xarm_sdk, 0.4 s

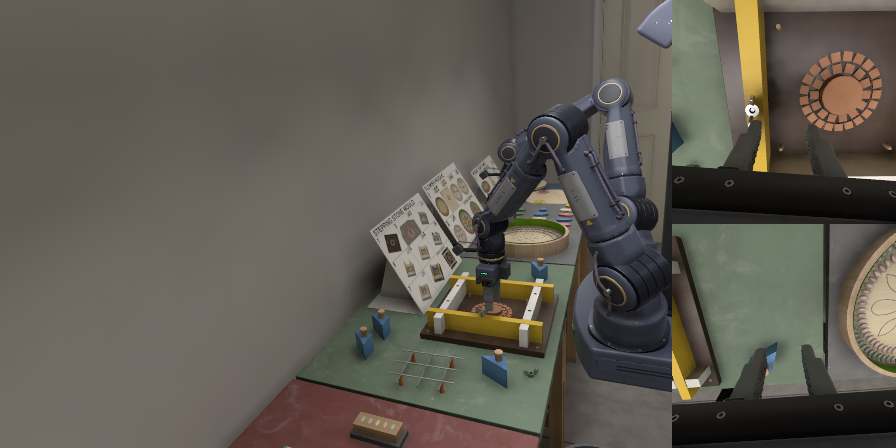R 391 -331 1017, 0 0 -100, -1 -100 0, 36. L 370 82 917, 1 0 -100, -11 -99 0, 46. Base. Camera 100 1275 1564, 49 -82 -30, -87 -48 -13
right.set_servo_cartesian([391.0, -330.9, 1017.1, -179.9, 0.0, -0.4])
right.set_gripper_position(276)
left.set_servo_cartesian([370.3, 81.6, 917.4, -180.0, -0.4, -6.0])
left.set_gripper_position(354)
base.move(0.0, 0.0, 0.0)

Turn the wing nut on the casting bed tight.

right.set_servo_cartesian([391.4, -330.3, 1017.1, -179.9, 0.0, -0.4])
left.set_servo_cartesian([395.0, 99.4, 916.6, -180.0, 0.2, -4.9])
left.set_gripper_position(357)
